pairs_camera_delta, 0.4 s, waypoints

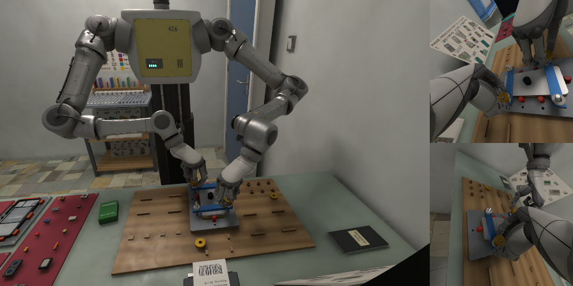R -74 135 759, -2 90 44, 87 23 -44, 26, tips 15 28 134, 26 70 136, 7 71 135, -11 43 69. L 45 178 675, 0 89 46, 79 -28 55, 25, tips 15 -30 134, 26 -71 135, 6 -71 135, -11 -44 66. Base. Camera 544, 1 -89 -45

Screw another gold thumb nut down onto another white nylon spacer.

R: position x=-2 y=-2 z=-1 rotation rx=+1.3 ry=-33.4 rz=-17.1 grip=-18 thumb thumb_x=+0 thumb_y=+2 thumb_z=+0 index index_x=+0 index_y=-6 index_z=+0 middle middle_x=+0 middle_y=-4 middle_z=+0 ring ring_x=+0 ring_y=+0 ring_z=+2 | L: position x=+0 y=+0 z=+0 rotation rx=-0.5 ry=-34.0 rz=-17.0 grip=-4 thumb thumb_x=+0 thumb_y=-1 thumb_z=+0 index index_x=+0 index_y=+3 index_z=+1 middle middle_x=+0 middle_y=+4 middle_z=+1 ring ring_x=+0 ring_y=+1 ring_z=+6 | base forward=+1 left=+0 turn_left=+0.1
